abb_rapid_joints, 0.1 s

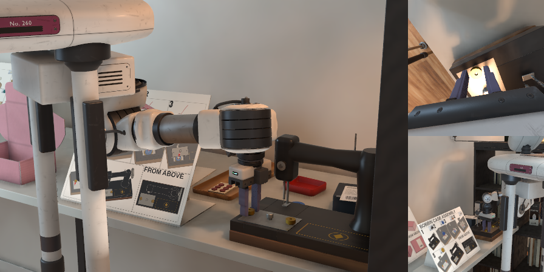R joints 78 100 -97 137 92 -78 -45, 563 -58 924, 0 0 -100, 97 24 0, 32. Torso joints 681. Base. Camera -306 -1258 1505, 50 82 -26, 85 -52 0
MoveAbsJ [77.9,100.3,-96.7,137.2,92.1,-77.9,-45.4], vmax, fine, tool0;
g_MoveTo 32.5;
Set_torso [680.6];
Set_base [0.0,0.0,0.0];

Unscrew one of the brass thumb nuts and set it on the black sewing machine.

MoveAbsJ [77.8,100.7,-97.0,137.2,92.3,-77.5,-15.9], vmax, fine, tool0;
Set_base [-0.1,0.0,0.0];
